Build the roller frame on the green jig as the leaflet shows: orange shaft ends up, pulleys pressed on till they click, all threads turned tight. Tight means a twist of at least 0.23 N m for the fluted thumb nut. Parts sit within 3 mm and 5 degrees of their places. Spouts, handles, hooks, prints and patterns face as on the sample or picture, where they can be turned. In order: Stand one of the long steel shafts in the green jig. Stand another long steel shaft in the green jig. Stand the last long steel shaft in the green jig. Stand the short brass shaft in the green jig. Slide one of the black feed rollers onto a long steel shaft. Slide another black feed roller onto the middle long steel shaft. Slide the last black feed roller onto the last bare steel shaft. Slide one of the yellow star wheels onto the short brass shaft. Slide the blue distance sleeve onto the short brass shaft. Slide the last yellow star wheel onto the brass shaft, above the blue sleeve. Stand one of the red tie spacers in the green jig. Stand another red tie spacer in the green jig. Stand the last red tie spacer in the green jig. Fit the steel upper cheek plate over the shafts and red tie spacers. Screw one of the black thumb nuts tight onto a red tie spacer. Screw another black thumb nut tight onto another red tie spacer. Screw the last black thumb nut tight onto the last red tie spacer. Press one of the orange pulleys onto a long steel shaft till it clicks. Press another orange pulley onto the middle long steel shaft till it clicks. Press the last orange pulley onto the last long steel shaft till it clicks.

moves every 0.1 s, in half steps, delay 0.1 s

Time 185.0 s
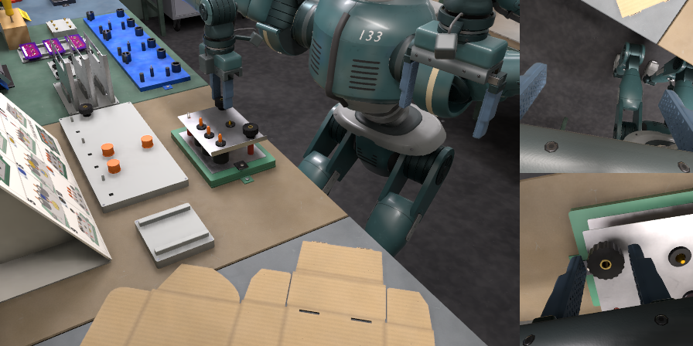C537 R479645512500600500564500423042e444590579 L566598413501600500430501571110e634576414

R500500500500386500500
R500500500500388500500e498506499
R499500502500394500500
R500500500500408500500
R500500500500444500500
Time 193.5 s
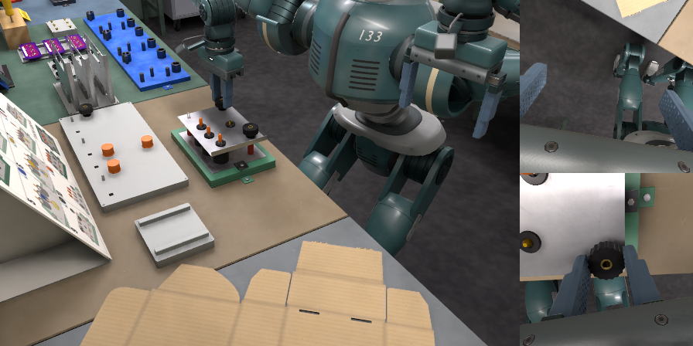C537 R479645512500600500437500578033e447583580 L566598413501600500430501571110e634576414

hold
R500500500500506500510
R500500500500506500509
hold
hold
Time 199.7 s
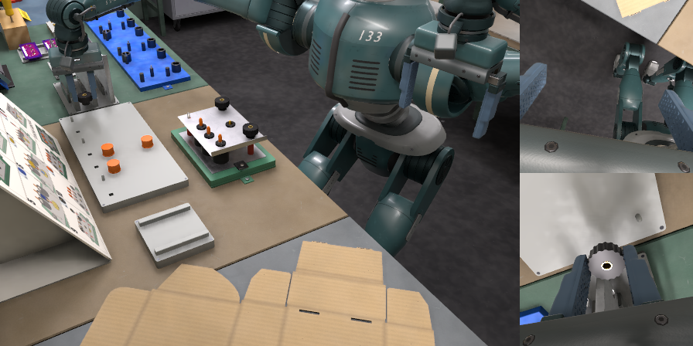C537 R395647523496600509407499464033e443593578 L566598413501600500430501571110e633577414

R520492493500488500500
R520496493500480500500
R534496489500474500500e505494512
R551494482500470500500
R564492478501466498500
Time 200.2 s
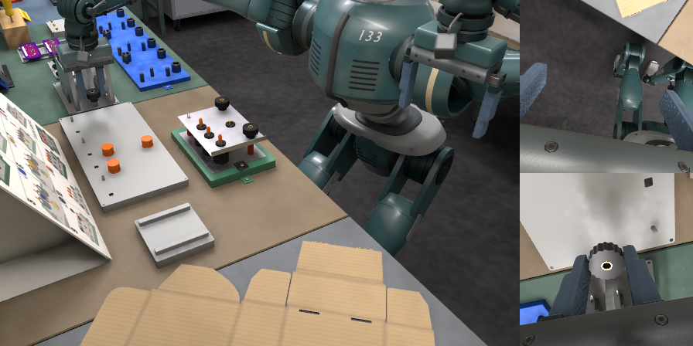C537 R402645521494599508414499450033e444592580 L566598413501600500430501571110e633577414

R570492477501462498500
R572492476501462498500
R572492476498462499500
R573492474498462499500
R573492474501462498500
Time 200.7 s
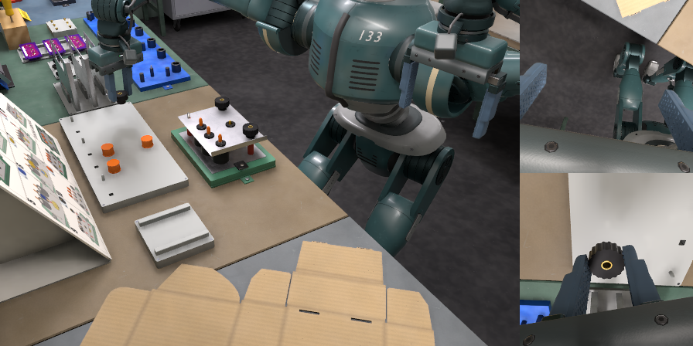C537 R421643515492599506436499423032e445592584 L566598413501600500430501571110e633577414

R573490474501462498500e501484494
R573490474500460500500
R570492477498462499500
R563494477499466497500
R548496483501472498500
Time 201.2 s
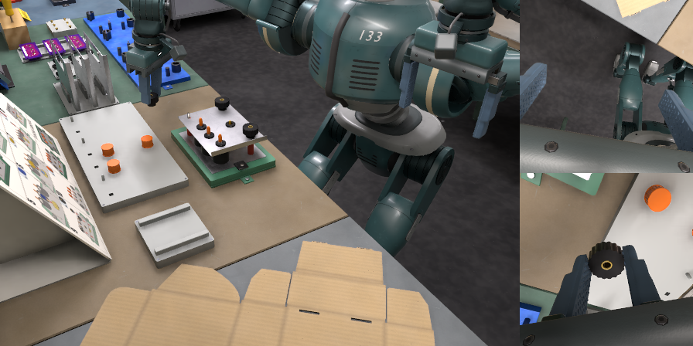C537 R440641508490599503466499406032e445589582 L566598413501600500430501571110e634576414

R532496488500476500500
R520498493500478500500
R514498496500478500500
R517498493500480500500
R525496491500486500500
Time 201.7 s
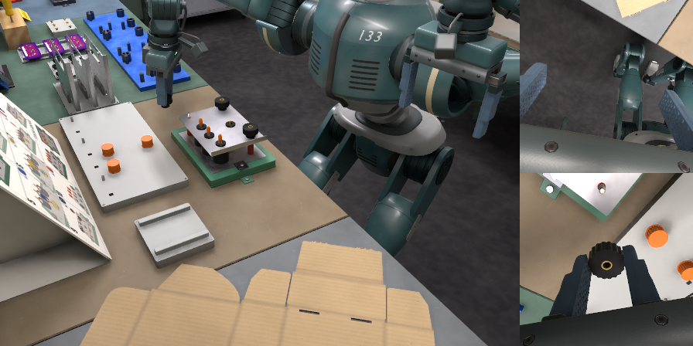C537 R447640506490599501487500401032e445588580 L566598413501600500430501571110e634576414

R545494484500486500500
R559494480500484500500e498478474
R553494483500486500500e500478475
R534496489501490498500e500486484
R516498495499494497500
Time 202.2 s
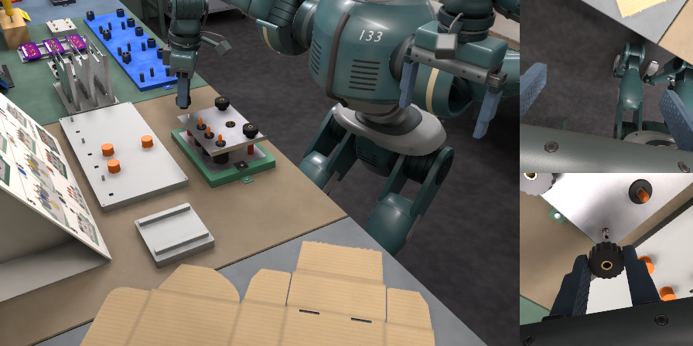C537 R459639502489599500500500400032e445584575 L566598413501600500430501571110e634576414

hold
hold
hold
R501510498
R501518498
R500522500
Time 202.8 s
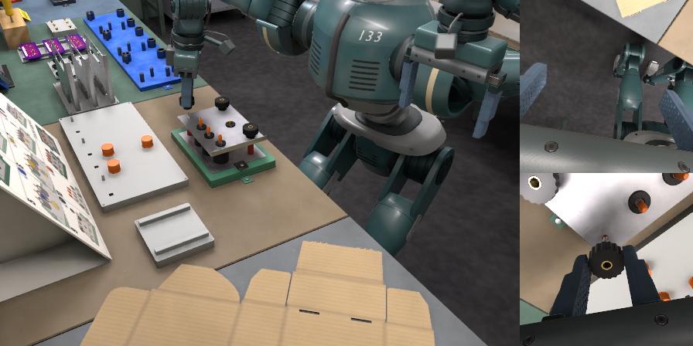C537 R460639502490600499502500400032e445584574 L566598413501600500430501571110e634577414

R500522500
R500520500
R500516500
R500510500
hold
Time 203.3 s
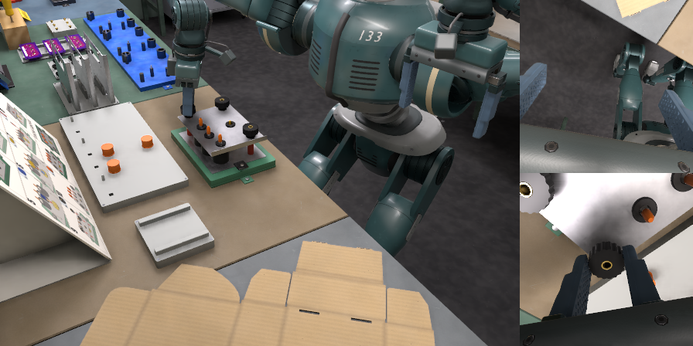C537 R460644502490600500502500400032e444586574 L566598413501600500430501571110e633577414

hold
R498504499500500500513
hold
hold
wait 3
R500500500
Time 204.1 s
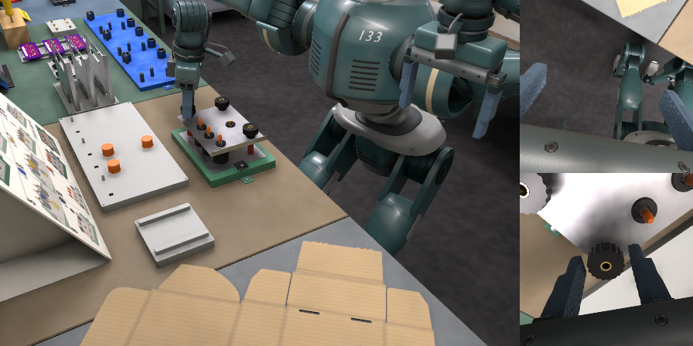C537 R460645501490600500502500400045e444586574 L566598413501600500430501571110e634577414

hold
R500494500
R500486500
R500478500
R500474500
R500476500501494498500
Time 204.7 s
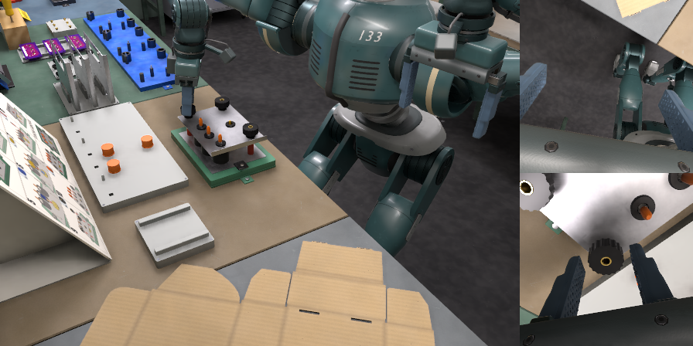C537 R460642502490600500502500400045e444585574 L566598413501600500430501571110e634577414

R500486500501488498500
R500494500500480496500
R500498500501474494500
R500498500502470492503
R500498500502468492500e501500503
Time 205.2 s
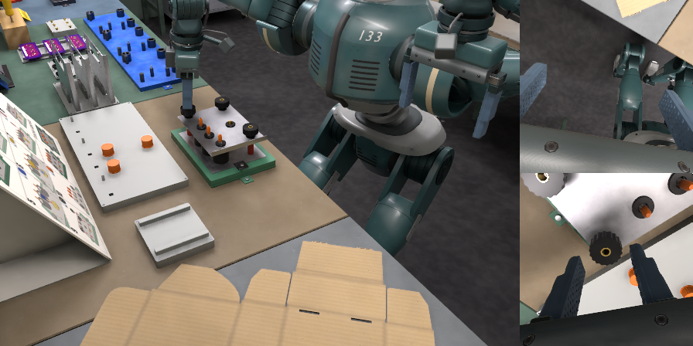C537 R460639502493600499515500401045e444585575 L566598413501600500430501571110e634577414

R500500500502470492500
R500502500501474494500
R500502500500480496500
R500502500502486496500
R500500500501492498500
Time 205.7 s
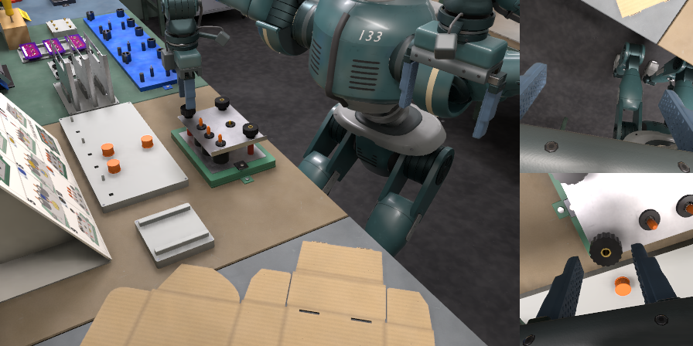C537 R460639502499600499539500408048e444586575 L566598413501600500430501571110e634576414

hold
hold
R502510501
R502520501
R500526500
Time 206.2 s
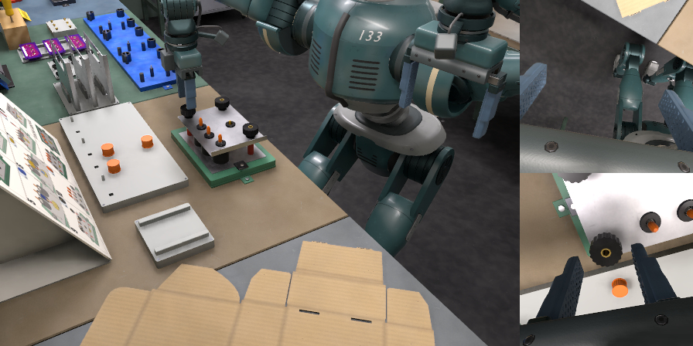C537 R460639502500600500543500409048e444587575 L566598413501600500430501571110e634576414

R500524500500498500494
R500516500
R500508500
hold
hold
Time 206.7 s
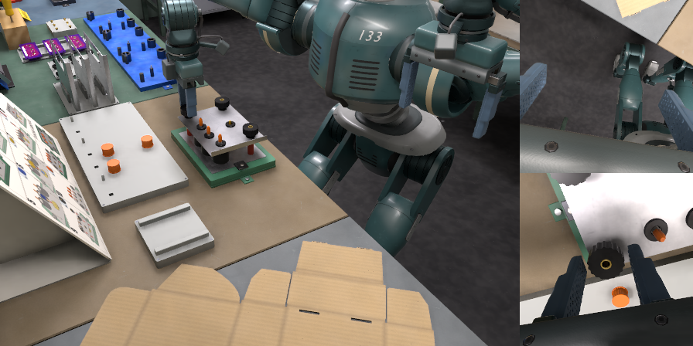C537 R460644502500600500543500410042e443589575 L566598413501600500430501571110e634576414

R500500500500500500460
R500500500500500500460
R500500500500500500466
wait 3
R500502500
R500504500
hold
hold
R500506500500544500500
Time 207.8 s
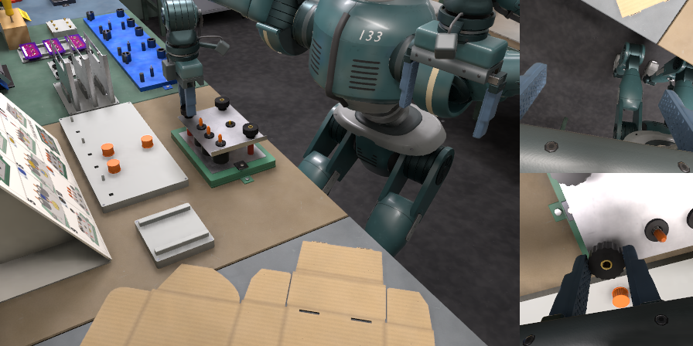C537 R460644502500600500543500410032e443589575 L566598413501600500430501571110e634576414

R500506500500586500500e503490499
R500506500500606500500
R500506500500608500500
R500506500500610500500e502492501
R500506500500610500500
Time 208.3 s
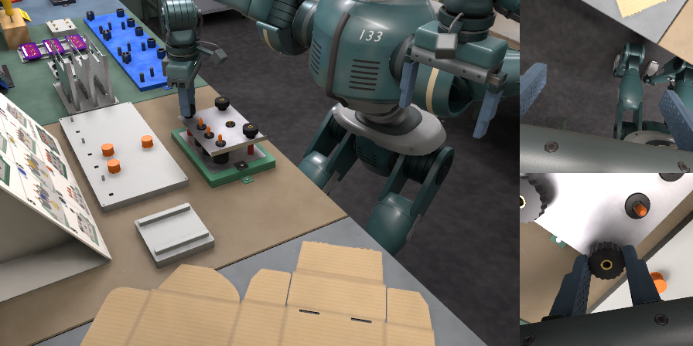C537 R460644502500600500477500403032e444587575 L566598413501600500430501571110e634576414

R500506500500610500500
R500506500500610500500e503492504
R500506500500610500500
R500506500500608500500
R500506500499608502500e504490502
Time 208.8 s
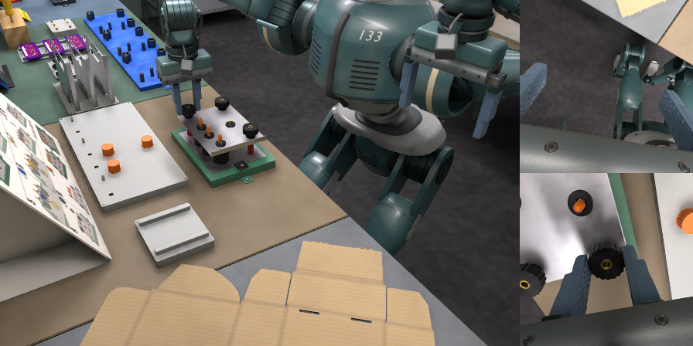C537 R460644502500600500406500465032e444585575 L566598413501600500430501571110e634577414

R500506500499610502500
R502506501500610500500
R502504501500608500500e504488500
R502504501500610500500
R502504501500608500500
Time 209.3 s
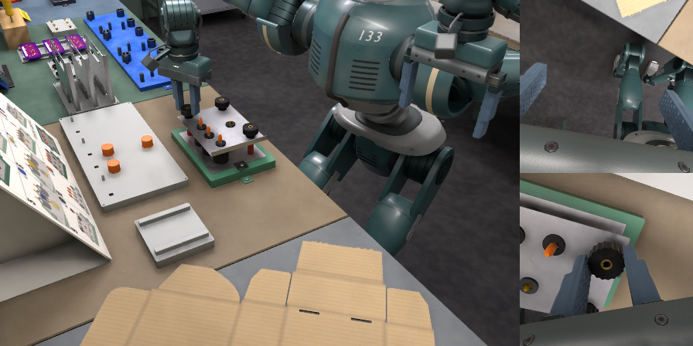C537 R460644502500600500419501558032e445582575 L566598413501600500430501571110e634577414

R502504501500610500500e504488497
R503504499500608500500
R503504499500610500500
R503504499500610500500
R503504499500608500500
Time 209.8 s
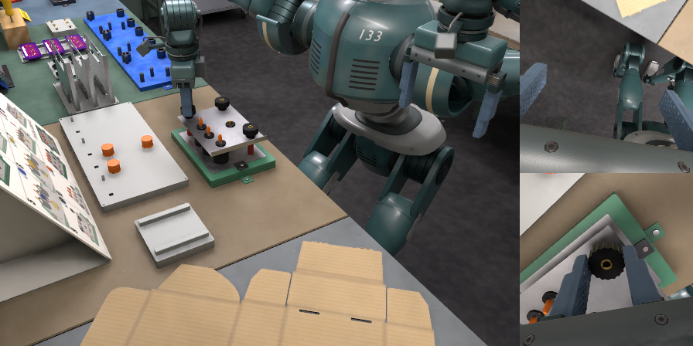C537 R460644502500600500503500600032e446579575 L566598413501600500430501571110e634576414

R503504499500606500500
R503504499500598500500
R503504499500586500500
R503504499500552500500
R501504498500522500500
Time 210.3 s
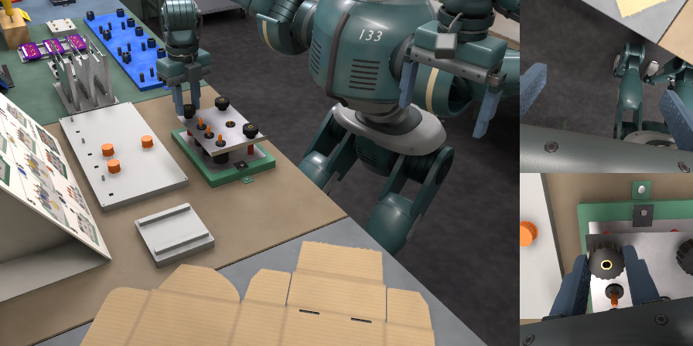C537 R460645502500600500579500561032e447578575 L566598413501600500430501571110e634576414

hold
hold
R501504498500500500510
hold
hold
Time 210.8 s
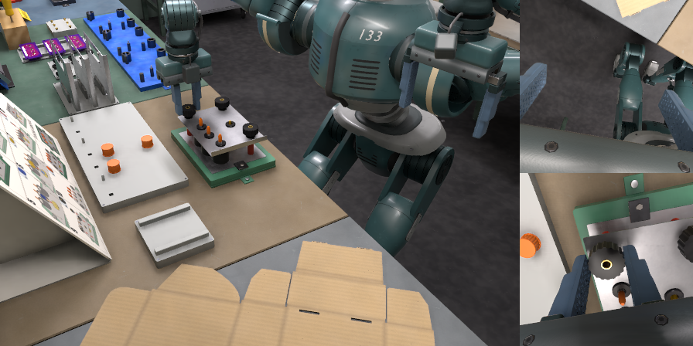C537 R460645502500600500585500553038e447578575 L566598413501600500430501571110e634576414

hold
R502500501500492500500
R500500500500454500500
R500500500500412500500
R500500500500390500500
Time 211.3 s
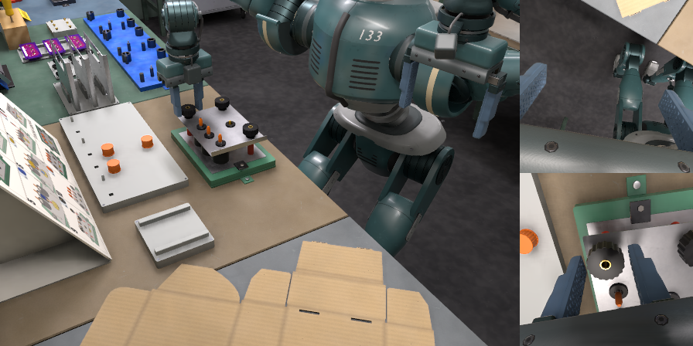C537 R460645502500600500577500564042e447578575 L566598413501600500430501571110e634576414

R500500500500386500500
R500500500500384500500e497510501
R500500500500386500500
R500500500500386500500
R500500500500386500500e497508501
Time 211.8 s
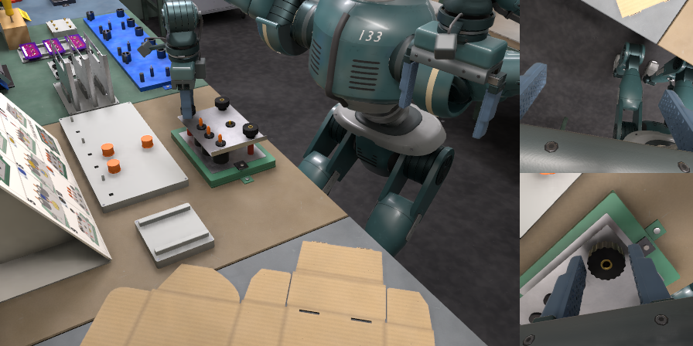C537 R460645502500600500486500599042e445582575 L566598413501600500430501571110e634577414

R500500500500384500500
R500500500500384500500
R500500500500384500500
R500500500500384500500e497506501
R500500500500384500500
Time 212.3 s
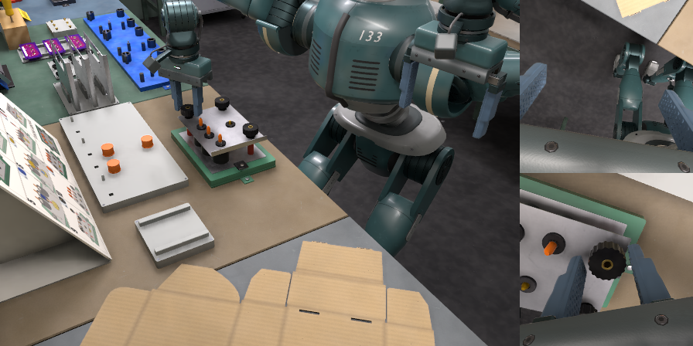C537 R460645502500600500407500538042e444585575 L566598413501600500430501571110e633577414

R500498500500386500500
R500500500500386500500e497508501
R500500500500386500500
R500500500500384500500
R500500500500384500500e498508499
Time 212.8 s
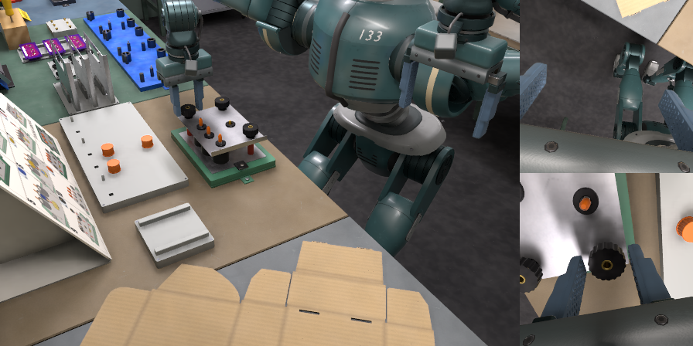C537 R460645502500600500421500439042e444587575 L566598413501600500430501571110e634576414

R500500500500386500500
R500500500500386500500
R499500502500386500500e499506502
R500500500500384500500
R500500500500386500500
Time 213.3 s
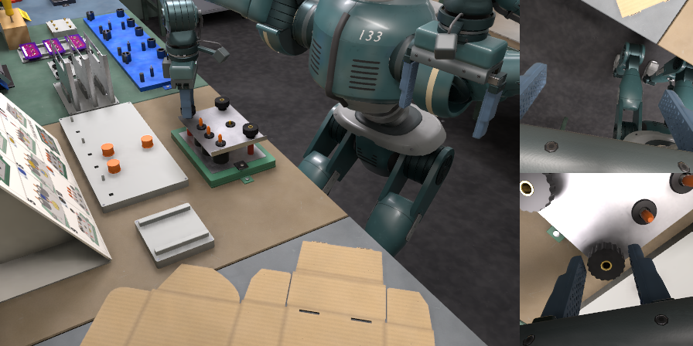C537 R460645502500600499513499401042e443590575 L566598413501600500430501571110e634576414

R500500500500386500500e498508499
R500498500500386500500
R500498500502386501500
R500500500502394501500e498502499
R500500500500410500500
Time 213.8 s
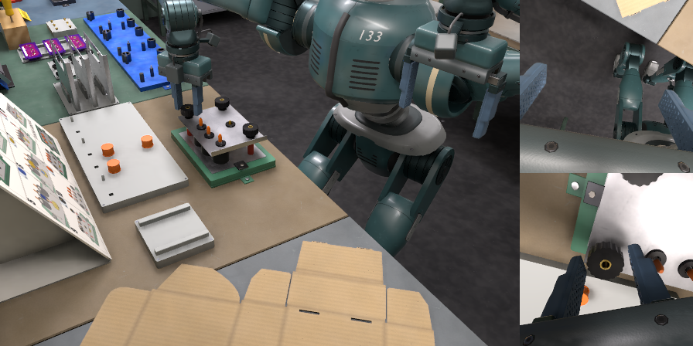C537 R460644502500600500592500460042e442592575 L566598413501600500430501571110e634576414

R500500500500446500500
R500500500500478500500
hold
R500500500500500500479
hold
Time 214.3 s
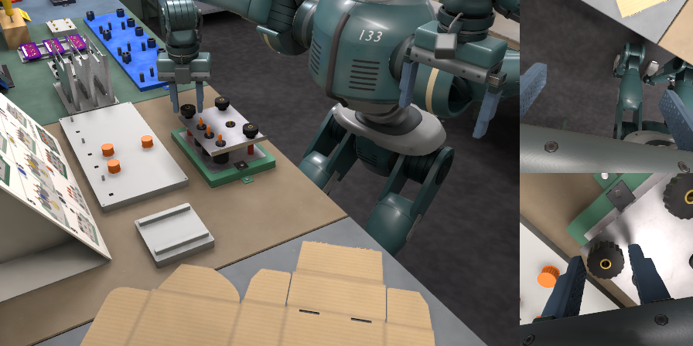C537 R460644502500600500600500503042e442592575 L566598413501600500430501571110e634576414

hold
hold
R502500501500508500500
R502500501500548500500
R500500500500588500500e502492501
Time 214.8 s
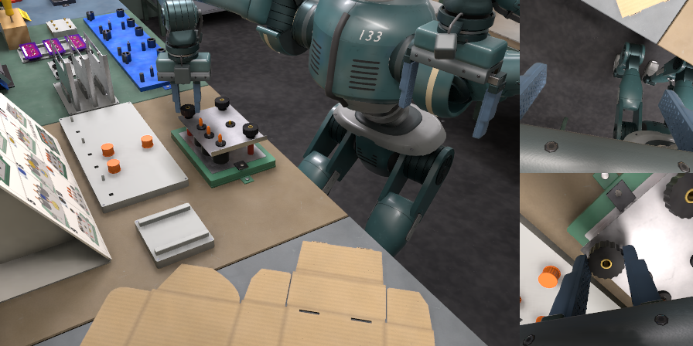C537 R460644502500600500600500501032e442592575 L566598413501600500430501571110e634576414

R500500500500610500500
R502500501500616500500
R502500501500616500500e502492501
R502500501500616500500
R502500501500614500500
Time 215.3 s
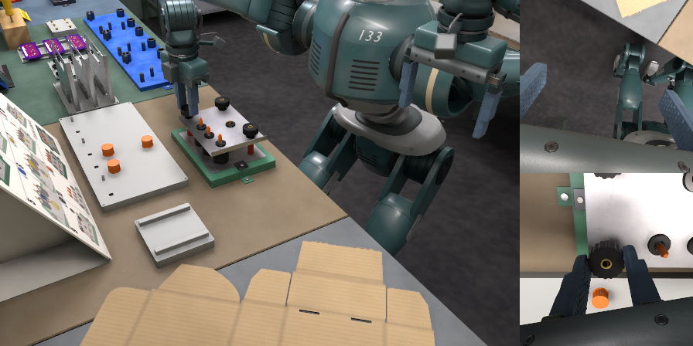C537 R460644502500600500561500421032e443590575 L566598413501600500430501571110e634576414

R502500501500614500500e503490504
R500500500500616500500
R501500498500616500500
R501500498499614502500e502490501
R501500498499614502500
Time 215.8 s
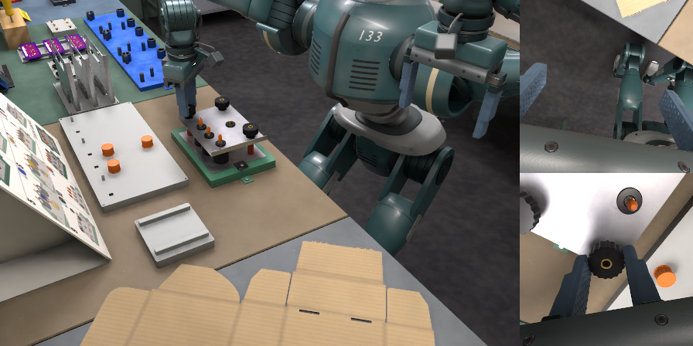C537 R460644502500600500462500408032e443589575 L566598413501600500430501571110e634576414

R500500500499614502500e504488502
R500500500499616502500
R501500498499616502500
R501500498499616502500e504488502
R501500498499614502500
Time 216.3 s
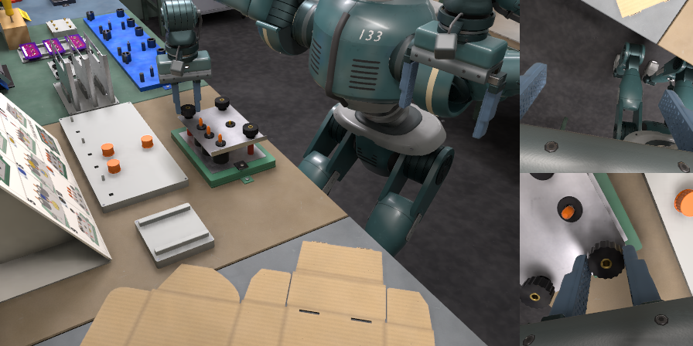C537 R460645502501600500401501486032e444586575 L566598413501600500430501571110e634576414

R501500498499614502500
R500500500499614502500e504486500
R501500498499616502500
R501500498500616500500
R501500498500614500500e504488497
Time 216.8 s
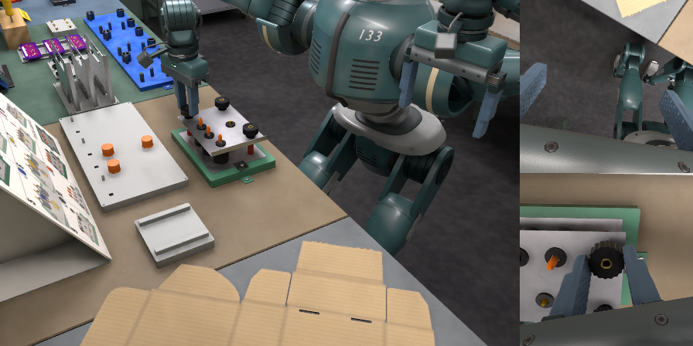C537 R460645502501600499438501579032e445583575 L566598413501600500430501571110e634576414

R500500500500616500500
R500500500500616500500
R500500500500614500500e506484497
R501500498500614500500
R501500498500606500500
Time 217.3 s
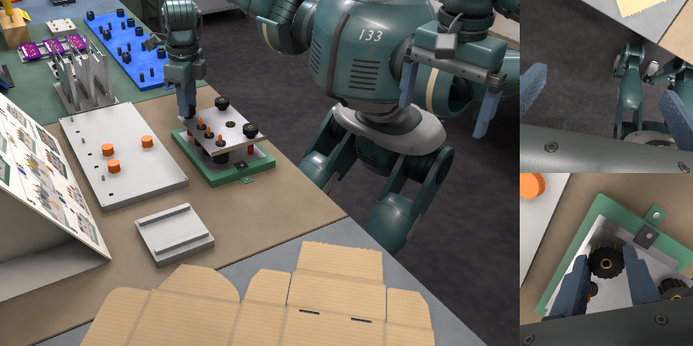C537 R460645502500600499537500593032e446580575 L566598413501600500430501571110e634576414

R500500500500592500500
R500500500500556500500
hold
hold
hold
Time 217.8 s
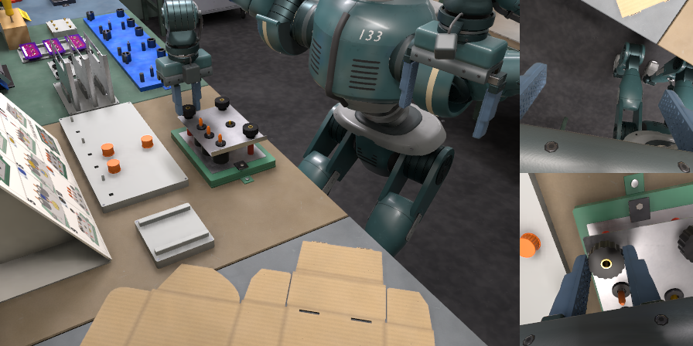C537 R460645502500600500585500553032e447579575 L566598413501600500430501571110e634576414

R501500498500500500510
hold
R500500500
hold
R500500500500474500500
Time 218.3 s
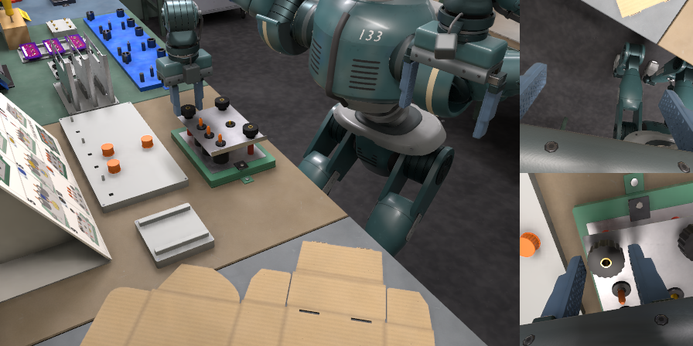C537 R460645501500600500585500553042e447579575 L566598413501600500430501571110e634576414

R500500500500430500500e500504500
R500500500500398500500
R500500500500388500500
R500500500500386500500e496510500
R500500500500386500500
